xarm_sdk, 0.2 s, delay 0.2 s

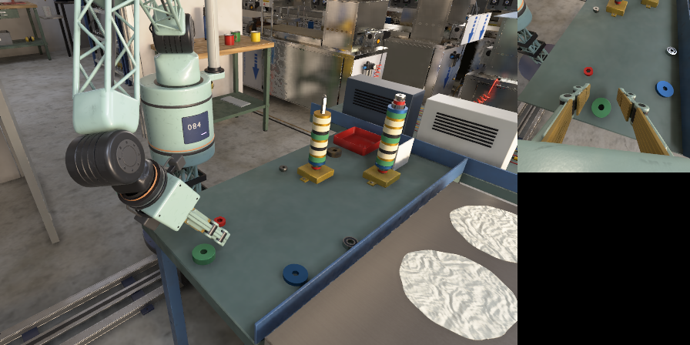R 721 -343 76, -11 57 -81, 98 18 0, 71. Camera 1252 -669 609, -63 58 -52, 67 75 2
arm.set_servo_cartesian([720.9, -343.1, 75.9, -179.7, -35.7, 100.0])
arm.set_gripper_position(341)

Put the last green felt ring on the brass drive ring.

arm.set_servo_cartesian([724.4, -363.9, 65.0, -180.0, -34.8, 100.0])
